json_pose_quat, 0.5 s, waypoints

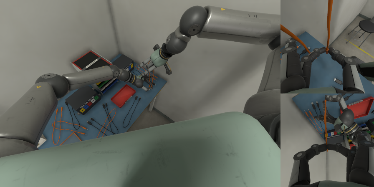R 533 -163 314, 44 19 -88, -42 91 -1, 0, tips 0 -8 130, 23 78 145, 0 6 131, -23 78 145. L 508 -168 111, -17 -80 -57, -98 21 0, 3, tips 0 11 145, 23 -86 142, 0 -10 147, -23 -86 142. Base. Camera 120 -14 755, 47 -9 -88, -19 -98 0
{"right": {"position": [0.533, -0.163, 0.314], "rotation": [0.241, -0.212, 0.946, 0.049], "gripper": 0.000, "thumb": [0.000, -0.008, 0.130], "index": [0.023, 0.078, 0.145], "middle": [0.000, 0.006, 0.131], "ring": [-0.023, 0.078, 0.145]}, "left": {"position": [0.508, -0.168, 0.111], "rotation": [0.359, 0.559, -0.689, 0.290], "gripper": 0.003, "thumb": [0.000, 0.011, 0.145], "index": [0.023, -0.086, 0.142], "middle": [0.000, -0.010, 0.147], "ring": [-0.023, -0.086, 0.142]}, "base": [0.000, 0.000, 0.000]}

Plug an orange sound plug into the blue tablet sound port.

{"right": {"position": [0.509, -0.222, 0.287], "rotation": [0.233, -0.243, 0.940, 0.055], "thumb": [0.000, -0.003, 0.126], "middle": [0.000, -0.002, 0.126]}, "left": {"position": [0.507, -0.169, 0.128], "rotation": [0.324, 0.573, -0.705, 0.263], "gripper": 0.000, "thumb": [0.000, -0.004, 0.138], "middle": [0.000, 0.013, 0.135], "ring": [-0.023, -0.087, 0.142]}}
